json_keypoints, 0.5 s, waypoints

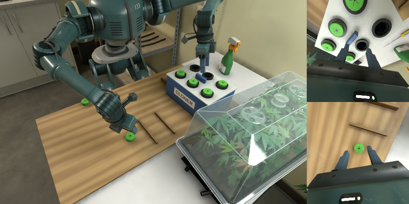R 549 -229 91, -20 32 -93, 85 52 0, 55. L 498 198 205, 16 11 -98, -52 86 1, 52. Base. Camera 1003 -400 681, -61 39 -68, 53 85 1
{"right": {"points": [572.6, -267.0, 201.8, 516.7, -248.6, 90.7, 580.6, -209.3, 90.3]}, "left": {"points": [478.9, 184.5, 322.6, 479.4, 228.6, 205.4, 516.6, 167.2, 204.4]}, "base": [0.0, 0.0, 0.000]}

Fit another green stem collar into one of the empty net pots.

{"right": {"points": [573.6, -265.1, 200.8, 517.9, -246.1, 89.7, 581.8, -207.1, 89.6]}, "left": {"points": [338.2, 301.4, 301.7, 324.3, 337.6, 182.6, 361.5, 276.2, 181.3]}, "base": [0.0, -0.1, 0.000]}
